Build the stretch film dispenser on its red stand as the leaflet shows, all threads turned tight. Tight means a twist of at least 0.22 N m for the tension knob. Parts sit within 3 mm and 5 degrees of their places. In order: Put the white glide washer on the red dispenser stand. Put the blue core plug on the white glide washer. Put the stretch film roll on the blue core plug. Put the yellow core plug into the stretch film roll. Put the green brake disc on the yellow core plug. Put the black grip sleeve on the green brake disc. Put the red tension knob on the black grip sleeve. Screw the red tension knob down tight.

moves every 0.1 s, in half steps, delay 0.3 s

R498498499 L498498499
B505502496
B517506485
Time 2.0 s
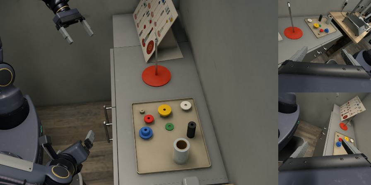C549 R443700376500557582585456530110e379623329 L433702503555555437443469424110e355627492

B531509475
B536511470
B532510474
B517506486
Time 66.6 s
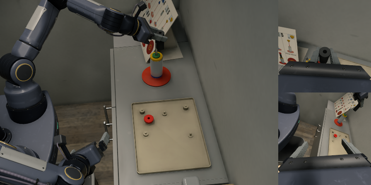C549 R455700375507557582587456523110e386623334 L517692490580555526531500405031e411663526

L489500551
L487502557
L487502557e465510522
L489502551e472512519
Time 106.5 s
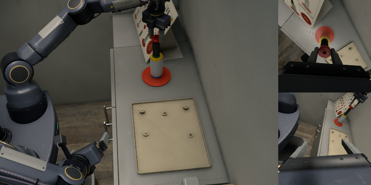C549 R455700375507557582587456523110e386623334 L510710508500600500572500430040e434672511

L496498499500556500500
L496498499500540500500
L496498499500536500500
L496498499500536500500
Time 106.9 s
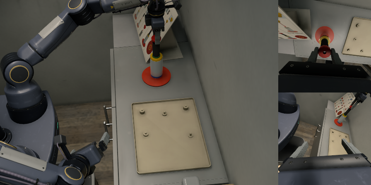C549 R455700375507557582587456523110e386623334 L510710507500600500507500400040e435672511

L496498499500542500500
L496498499500568500500
L496498499501588498500e503510505
L496498499501578498500
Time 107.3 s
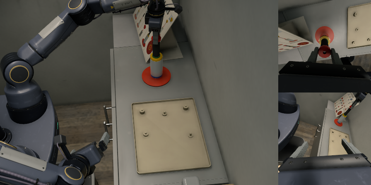C549 R455700375507557582587456523110e386623334 L510710507500600500479500402040e435673511

L496500501500552500500
L496500501500540500500
L496498501500536500500
L496498501500536500500
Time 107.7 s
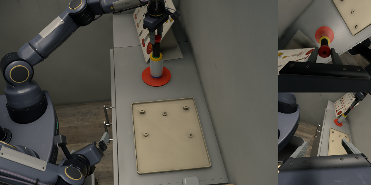C549 R455700375507557582587456523110e386623334 L510710507500600500433500426040e435674512

L496498499500542500500
L496498501501566498500
L496498501501594498500
L496500501500606500500
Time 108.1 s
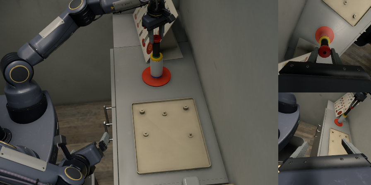C549 R455700375507557582587456523110e386623334 L510710507500600500415500448040e435674512

L498500501502612501500
L496500501501612498500
L496498501501606498500
L498500501500582500500
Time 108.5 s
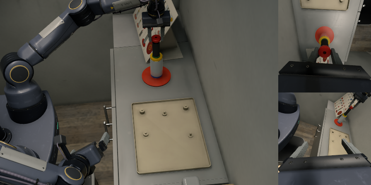C549 R455700375507557582587456523110e386623334 L510710507500600500400500506040e435674512

L498500501500552500500
L498498501501540498500
L498498501500536500500
L498498501500536500500
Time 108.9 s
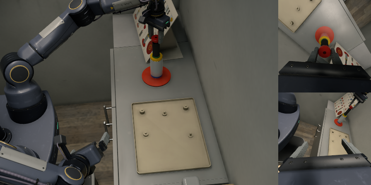C549 R455700375507557582587456523110e386623334 L510710507500600500429500571040e435675512

L498498501501542498500
L498498501500566500500
L496498501500576500500e506516502
L496498501500548500500
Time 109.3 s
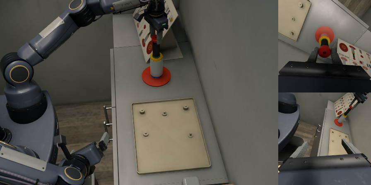C549 R455700375507557582587456523110e386623334 L510710507500600500452500588040e435675512

L498498499500516500500
hold
hold
L496498499500500500511
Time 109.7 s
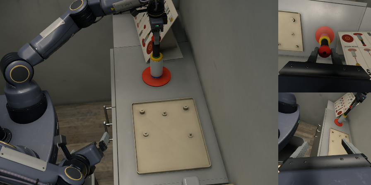C549 R455700375507557582587456523110e386623334 L510710507500600500493500600040e436677513

L496498499500498500500
L496498499500496500500
L496498499500488500500
L498500499500454500500
L500500500500416500500
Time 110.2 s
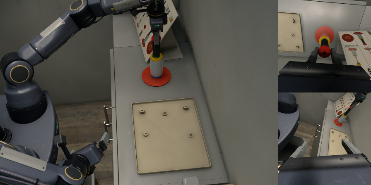C549 R455700375507557582587456523110e386623334 L510710507500600500494500600040e436677513

L498498499500396500500
L498498499501394498500e496488499
L498498499501394498500
L498498499498394499500
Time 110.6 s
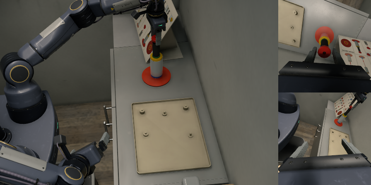C549 R455700375507557582587456523110e386623334 L510711507500600500462500592051e436677513

L499498498498392499500
L498498499500394500500
L498498499500394500500
L498498499500394500500
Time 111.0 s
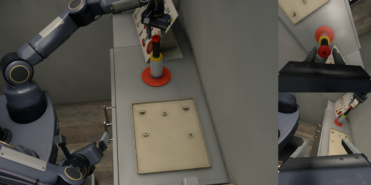C549 R455700375507557582587456523110e386623334 L510710507500600500408500540051e435675512

L498498499500394500500
L498498499501394498500
L500498500501394498500
L498500499500392500500
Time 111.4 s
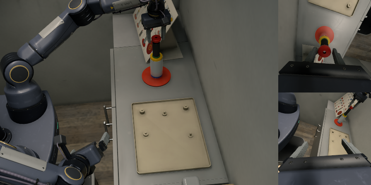C549 R455700375507557582587456523110e386623334 L510710507500600500407500464051e435674512

L498498499498394499500
L498498499501394498500
L498498501500394500500
L498498499500394500500
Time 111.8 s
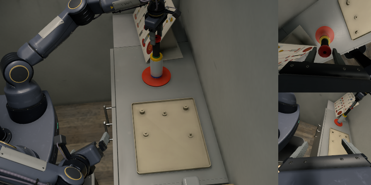C549 R455700375507557582587456523110e386623334 L510710508500600500450500413051e435673512

L498498499500392500500e501502498
L496498501500392500500
L496500501500392500500
L498498499500392500500
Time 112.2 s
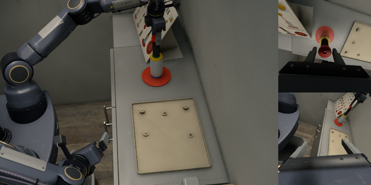C549 R455700375507557582587456523110e386623334 L510710508500600500534500406051e434672511

L498498499500394500500
L496498499500392500500
L496498499501394498500
L498498499501394498500
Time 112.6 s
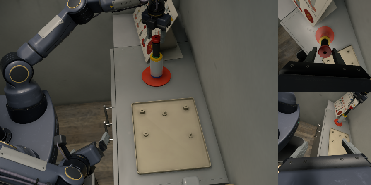C549 R455700375507557582587456523110e386623334 L510710508500600500590500457051e434671511

L496498499498394499500
L496498499498402499500
L498498501500434500500e502504499
hold
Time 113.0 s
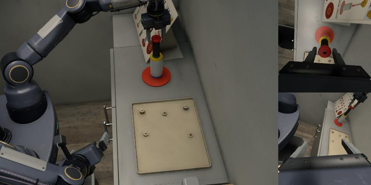C549 R455700375507557582587456523110e386623334 L510710508501600500594499534051e433670511

L498500499500496500500
hold
hold
L498498499500500500476
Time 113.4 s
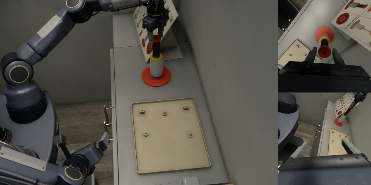C549 R455700375507557582587456523110e386623334 L510710508500600500568500573051e433670511

hold
hold
hold
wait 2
L498498499500508500500
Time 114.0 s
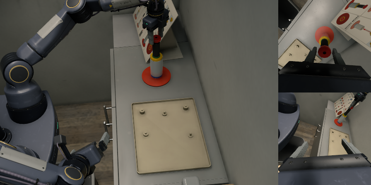C549 R455700375507557582587456523110e386623334 L510710508500600500568500573046e433670511

L498498499500544500500
L498498499500582500500
L498498499500602500500
L498498499500606500500
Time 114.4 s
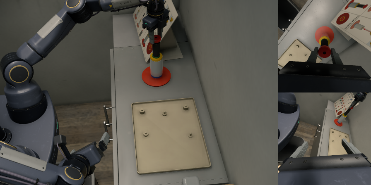C549 R455700375507557582587456523110e386623334 L510710508500600500568500573041e433670511

L498498499500606500500
L498498499500608500500
L498498499500608500500
L498498499502606501500
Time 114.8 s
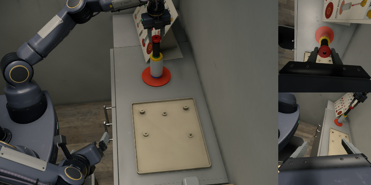C549 R455700375507557582587456523110e386623334 L510710508500600500599500514041e434671511

L497498497502604501500
L497498497500606500500
L496498499500606500500
L496498499502606501500
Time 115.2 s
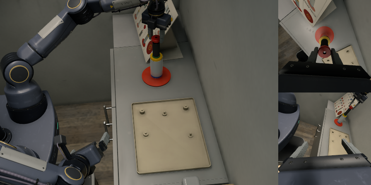C549 R455700375507557582587456523110e386623334 L510711508500600500580500440041e434671511

L496498499502606501500
L496498499502604501500
L496498499502604501500
L496498499502606501500e504510499
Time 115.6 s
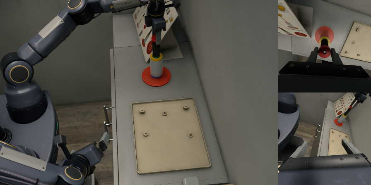C549 R455700375507557582587456523110e386623334 L510711507500600500515500401041e434672512

L496498499502608501500
L496500499502604501500
L496500499501594498500
L496500499501582498500
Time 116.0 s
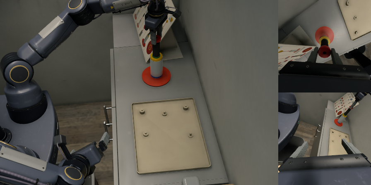C549 R455700375507557582587456523110e386623334 L510711507500600500450500413041e435673512

L496500501501568498500
L496500501500556500500
L498500499500536500500
L498498499500522500500
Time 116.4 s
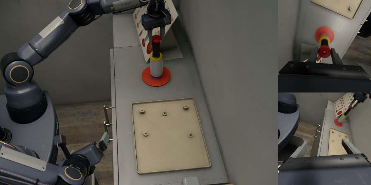C549 R455700375507557582587456523110e386623334 L510711507500600500404500473041e435674512

L496498499501514498500
L496498501501510498500
L498498501500510500500
L498500499500510500500
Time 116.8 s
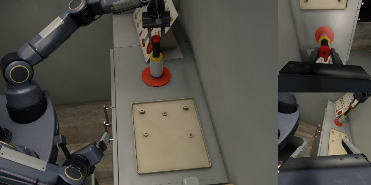C549 R455700375507557582587456523110e386623334 L510711507500600500400500502041e435674512

L498498499501510498500
L498498499501512498500
L496498501501512498500
L496498501501512498500
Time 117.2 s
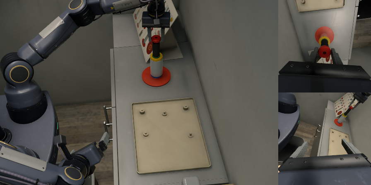C549 R455700375507557582587456523110e386623334 L510711507500600500400500509041e435674512

L498498499500510500500
L498498499500510500500
L498498501501512498500
L498498501501512498500
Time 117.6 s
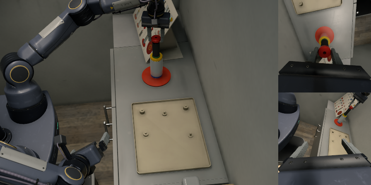C549 R455700375507557582587456523110e386623334 L510711507500600500402500519041e435674512

L498498501500512500500
L498498501500512500500
L498498501501510498500
L498498501501510498500
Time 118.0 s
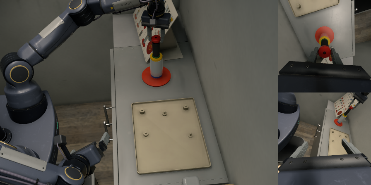C549 R455700375507557582587456523110e386623334 L510711507500600500404500526041e435674512

L498498501500512500500
L498498499500512500500
L498498499500512500500
L498498501500512500500
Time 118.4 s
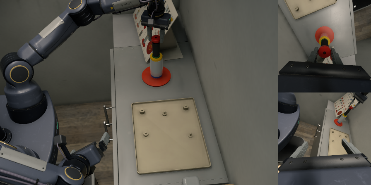C549 R455700375507557582587456523110e386623334 L510711507500600500406500534041e435674512

L498498501500512500500
L498498501501512498500
L498498499500498500500
hold
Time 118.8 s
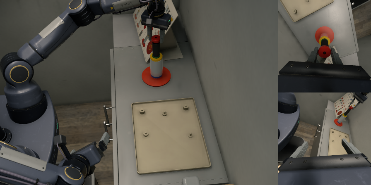C549 R455700375507557582587456523110e386623334 L510711507500600500408500540041e435674512

hold
hold
hold
L498498499500508500500
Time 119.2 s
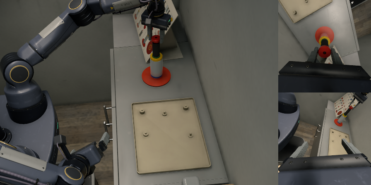C549 R455700375507557582587456523110e386623334 L510711507500600500410500543041e435674512

L498498499500516500500
L498498499500520500500
L498498499500518500500
L498498499500512500500
hold
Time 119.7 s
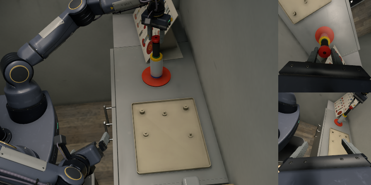C549 R455700375507557582587456523110e386623334 L510711507500600500412500547041e435674512

hold
L498498499500502500539
hold
hold
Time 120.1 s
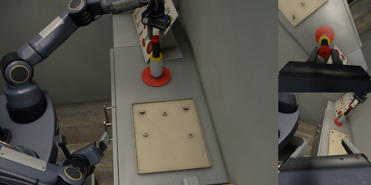C549 R455700375507557582587456523110e386623334 L510711507500600500416500554041e435674512

hold
hold
hold
hold
hold
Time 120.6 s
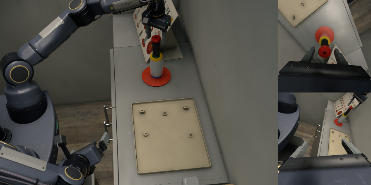C549 R455700375507557582587456523110e386623334 L510711507500600500416500554071e435674512

hold
L498496499
L498494499
L496480499
L496466499501500498500
L492454498503500490500
L488450497507500483500
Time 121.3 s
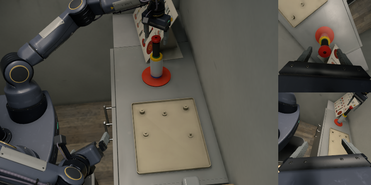C549 R455700375507557582587456523110e386623334 L510710507500600500416500554080e435674512

L482458497509500475500
L477470494510500470500
L471482492509500465500
L470486490509500465500
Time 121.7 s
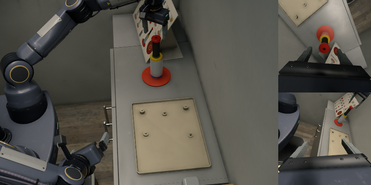C549 R455700375507557582587456523110e386623334 L509702507506600502416504554080e432670513

L468490489511500466500
L464492488511500466500
L456492486509500467500e423488533
L451492483507500473500
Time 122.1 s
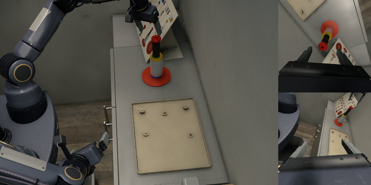C549 R455700375507557582587456523110e386623334 L504697505530595510419519555080e416665524

L453494483505502483500
L460496487503502490500
L475498491501500496500
hold
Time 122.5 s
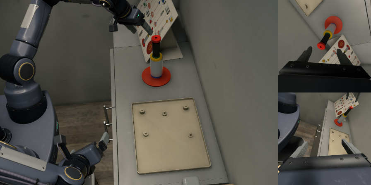C549 R455700375507557582587456523110e386623334 L495696502550585517425533557080e399661531

hold
hold
hold
hold
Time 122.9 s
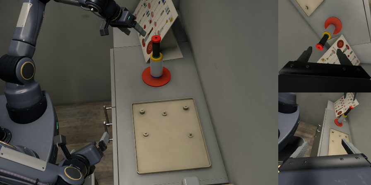C549 R455700375507557582587456523110e386623334 L490696501554582518427536558080e393660532

hold
hold
hold
hold
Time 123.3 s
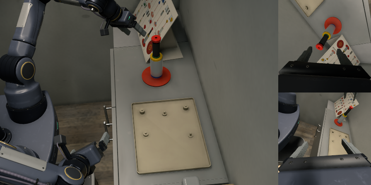C549 R455700375507557582587456523110e386623334 L490696501554582518427536558080e393660532

hold
hold
hold
hold
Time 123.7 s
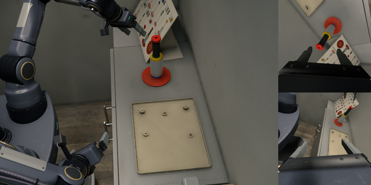C549 R455700375507557582587456523110e386623334 L490696501554582518427536558080e393660532

done
